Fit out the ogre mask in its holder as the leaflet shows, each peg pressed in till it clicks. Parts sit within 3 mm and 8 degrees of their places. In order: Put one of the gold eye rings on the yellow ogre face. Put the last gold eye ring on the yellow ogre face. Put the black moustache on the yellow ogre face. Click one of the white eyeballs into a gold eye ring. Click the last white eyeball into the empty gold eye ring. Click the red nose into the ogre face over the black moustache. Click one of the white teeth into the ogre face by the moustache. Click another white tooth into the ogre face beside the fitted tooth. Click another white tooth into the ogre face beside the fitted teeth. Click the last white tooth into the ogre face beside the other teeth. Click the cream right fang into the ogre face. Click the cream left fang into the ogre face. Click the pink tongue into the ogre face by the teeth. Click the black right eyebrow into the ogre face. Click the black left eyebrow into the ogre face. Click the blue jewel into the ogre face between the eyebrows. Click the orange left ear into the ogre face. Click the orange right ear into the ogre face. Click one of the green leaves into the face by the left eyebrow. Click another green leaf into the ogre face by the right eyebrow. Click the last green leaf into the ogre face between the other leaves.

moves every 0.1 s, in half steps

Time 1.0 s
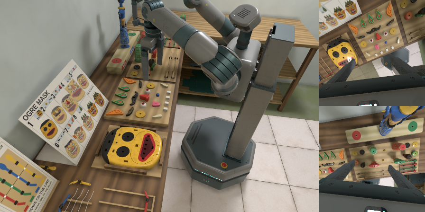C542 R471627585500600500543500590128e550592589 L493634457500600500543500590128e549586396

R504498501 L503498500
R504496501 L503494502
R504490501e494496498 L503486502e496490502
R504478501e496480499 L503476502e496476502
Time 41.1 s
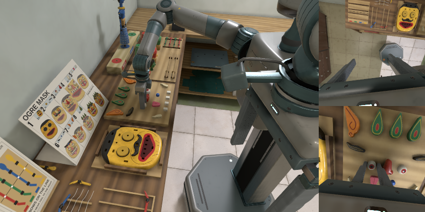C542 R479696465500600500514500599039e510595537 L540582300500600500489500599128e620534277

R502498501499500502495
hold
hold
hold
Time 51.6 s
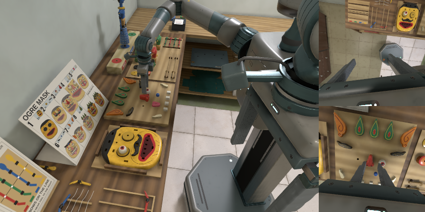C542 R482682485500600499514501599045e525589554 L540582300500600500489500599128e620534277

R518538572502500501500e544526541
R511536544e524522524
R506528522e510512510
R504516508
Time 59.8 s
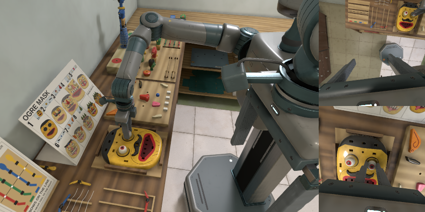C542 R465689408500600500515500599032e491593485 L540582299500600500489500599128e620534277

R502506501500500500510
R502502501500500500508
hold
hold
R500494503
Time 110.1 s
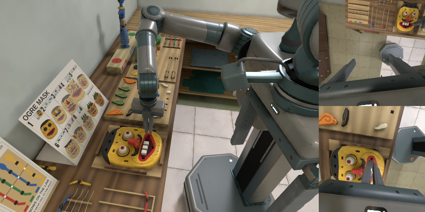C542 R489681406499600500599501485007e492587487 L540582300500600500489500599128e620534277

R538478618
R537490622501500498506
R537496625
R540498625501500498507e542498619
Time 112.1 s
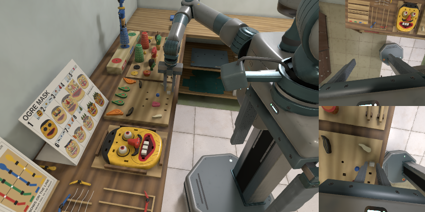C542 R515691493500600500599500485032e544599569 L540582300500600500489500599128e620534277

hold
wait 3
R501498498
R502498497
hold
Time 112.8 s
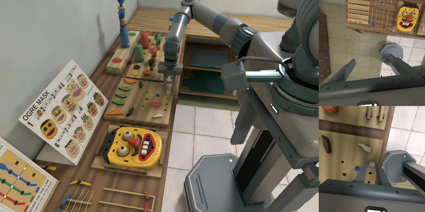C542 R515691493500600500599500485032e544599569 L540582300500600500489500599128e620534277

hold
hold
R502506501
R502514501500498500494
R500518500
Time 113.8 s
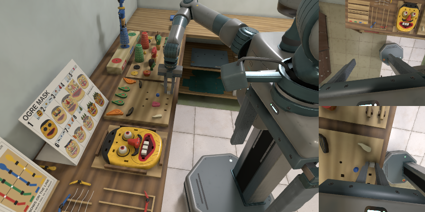C542 R515694493500600500599500486026e543600568 L540582300500600500489500599128e620534277

R502500501
hold
hold
R502500501500500500490
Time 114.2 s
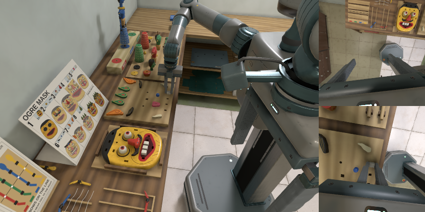C542 R515694493500600500599500486022e543600568 L540582300500600500489500599128e620534277

R502500501500500500490
R502500501500500500490
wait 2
R502488501
R501476498
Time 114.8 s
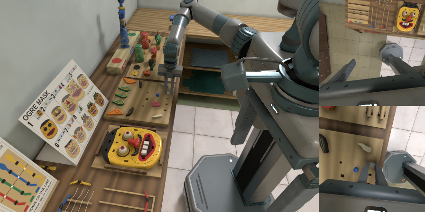C542 R515694493500600500599500486021e543600568 L540582300500600500489500599128e620534277

R499454492
R496440476
R488430450
R478428424e423448443
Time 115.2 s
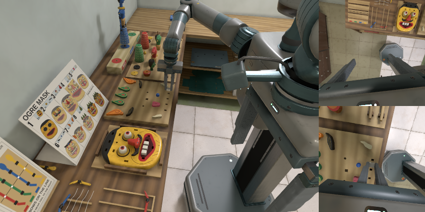C542 R514685489500600500599500486021e541597567 L540582300500600500489500599128e620534277

R469438400e399444422
R465448385e389446404
R464464376e388460390
R464474373e396464386
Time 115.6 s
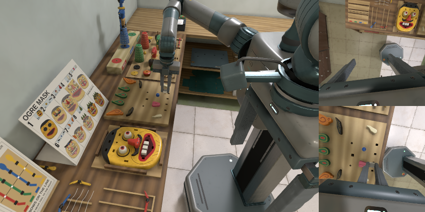C542 R508676471500600501599500486021e523587551 L540582300500600500489500599128e620534277

R462486372
R461492371
R461498371
R461498371e428494374
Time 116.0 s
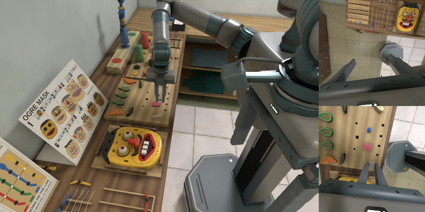C542 R501674448500600501599500486021e507584529 L540582300500600500489500599128e620534277

R462498372e438494374
R462498372499502502500e447496373
R462504372e453508375
R461512374e460514375
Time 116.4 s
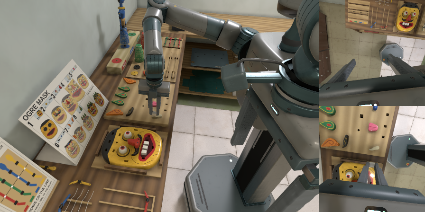C542 R494674426501600501599500485021e497583507 L540582299500600500489500599128e620534277

R463524381e467524383
R468536394e474532394
R477546422e481536420
R484552449
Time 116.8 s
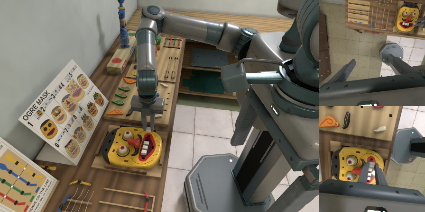C542 R489680406501600501599499485021e492588487 L540582299500600500489500599128e620534277

R492546478
R496534492
R500518500
hold
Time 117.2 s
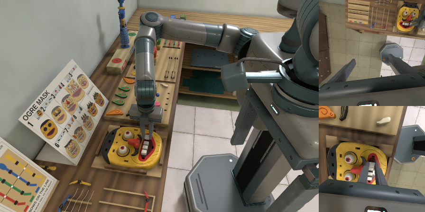C542 R488687403500600501599500485021e491592483 L540582300500600500489500599128e620534277

hold
hold
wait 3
R502498504
R504498505
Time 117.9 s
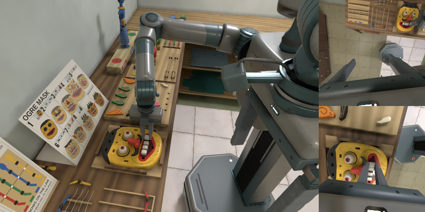C542 R488687403500600500599500485021e491593483 L540582299500600500489500599128e620534277

hold
R502498504
hold
hold
R502502501
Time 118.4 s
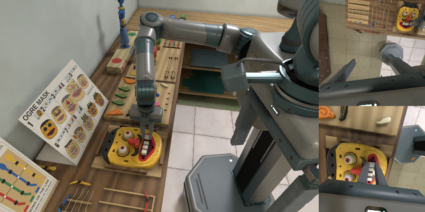C542 R488687403500600501599500485021e491592484 L540582299500600500489500599128e620534277

R502506501
R502510501
R502510501
hold
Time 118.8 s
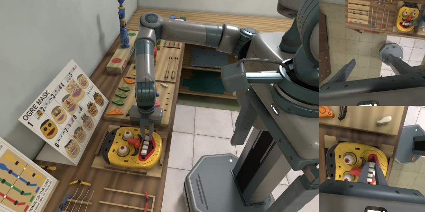C542 R488688403500600500599500485021e491593484 L540582299500600500489500599128e620534277

hold
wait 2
R503504502
R503508502
hold
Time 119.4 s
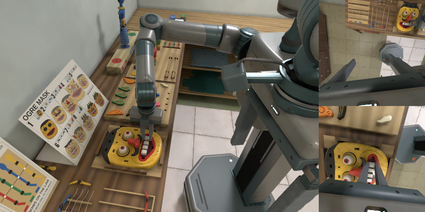C542 R488689403500600500599500485021e491594483 L540582299500600500489500599128e620534277

R500506503500500500510
R500502503500500500505
hold
hold
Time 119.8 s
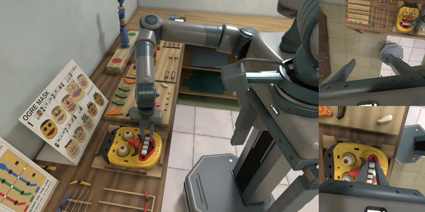C542 R488690403500600501599500485026e491595483 L540582299500600500489500599128e620534277

hold
R503492502
R503486502
R502482501
R502486501
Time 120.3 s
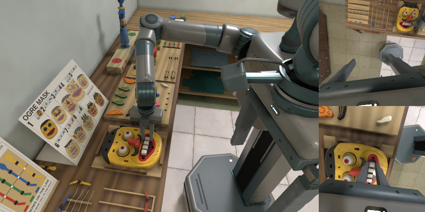C542 R488689403500600500599500485026e491594484 L540582299500600500489500599128e620534277

hold
hold
R502498504500500500481
hold
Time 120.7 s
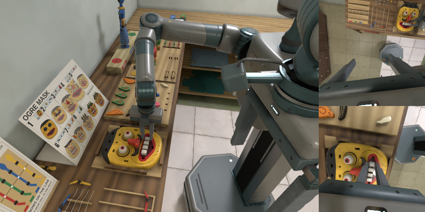C542 R488688403500600500599500485014e491593484 L540582299500600500489500599128e620534277

hold
hold
R502500501
R502504501
R502510501
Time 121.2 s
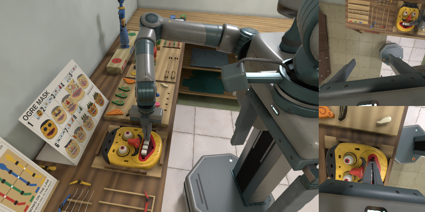C542 R488688403500600501599500485004e491594484 L540582299500600500489500599128e620534277

R505524504
R505532506
R505536506
hold
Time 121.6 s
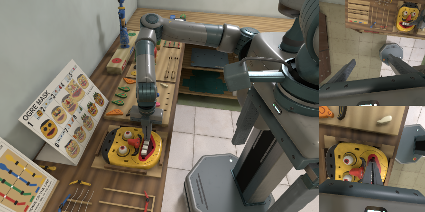C542 R488689403499600500599501485004e491594484 L541582300500600500489500599128e620534277

hold
hold
hold
R506500512500504497500
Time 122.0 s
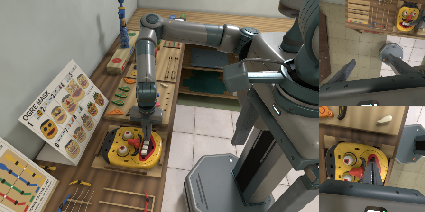C542 R488689403499600500599501485004e491595484 L541582299500600500489500599128e620534277

R507470521500508497500
R511450544501510498500e509462540
R515438565500510500508e515452562
R524448597500510500500e523456588
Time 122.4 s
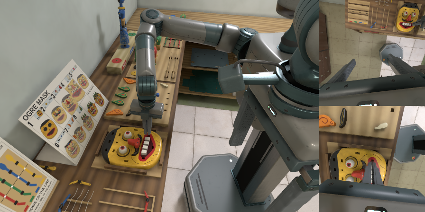C542 R488683409500600500598500481012e492590490 L540582299500600500489500599128e620534277

R529464619500510500512e530470612
R528480633500510500500
R527492638501510498512
R531498640501512498500
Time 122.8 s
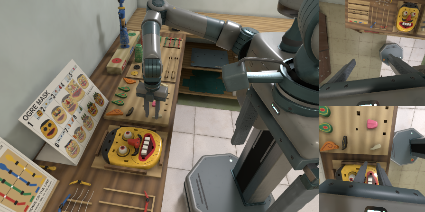C542 R493679431499600499597500475036e498586512 L540582300500600500489500599128e620534277

R532498639501512498513
R532498639501510498500e570504628
R532498639501510498512e580504625
R530500637501510498500e588506621
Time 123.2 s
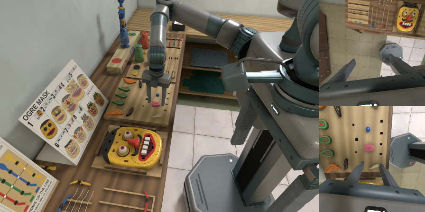C542 R497679452500600500595500469060e510587535 L540582300500600500489500599128e620534277

R530500637500510500503
R530500637502510501500
R532502639503510500500
R530506637503512500500
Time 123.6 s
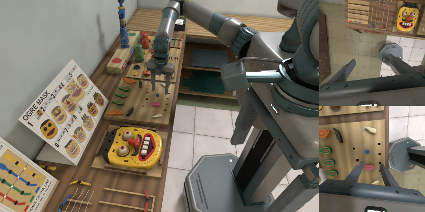C542 R502679478500600499593500463064e529590557 L540582300500600500489500599128e620534277

R529514636501512498500e624534588
R529524629501510498500e621536576
R526534616501510498500e609538562
R522542593502510501500
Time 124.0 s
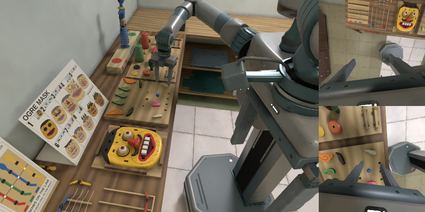C542 R507682501500600499590499457064e550597572 L540582300500600500489500599128e620534277

R516548571502510501500
R511542541502510501500
R507532521503510500500
R502516507
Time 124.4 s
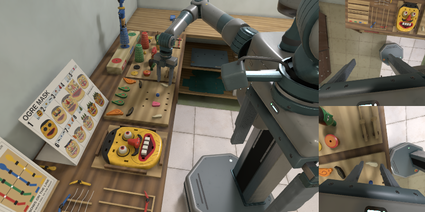C542 R509690510500600500587500451064e559601576 L540582300500600500489500599128e620534277

R502506501500504500500
hold
hold
hold
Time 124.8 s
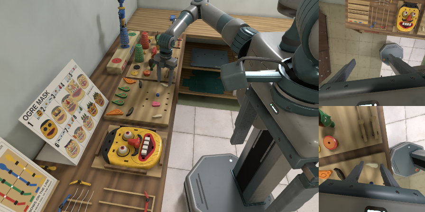C542 R509691511500600500586500450064e559602576 L540582300500600500489500599128e620534277

hold
hold
R500500497
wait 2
R501498498
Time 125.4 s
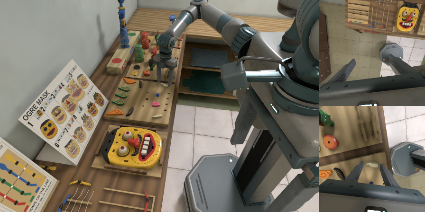C542 R508691510500600500586500450064e558602576 L540582300500600500489500599128e620534277

hold
hold
R503508500
R503518500502500501493
R502522501
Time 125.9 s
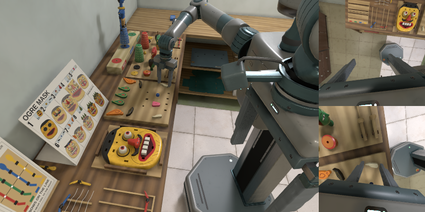C542 R509693510500600500587500450057e558602575 L540582300500600500489500599128e620534277

R500520500500500500500
hold
hold
R503500500
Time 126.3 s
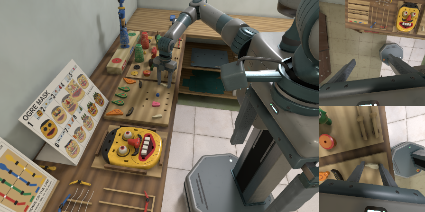C542 R508695510500600500587500450057e557603575 L540582300500600500489500599128e620534277

R503498500500500500495
hold
R503500500500500500490
R502500501500500500490
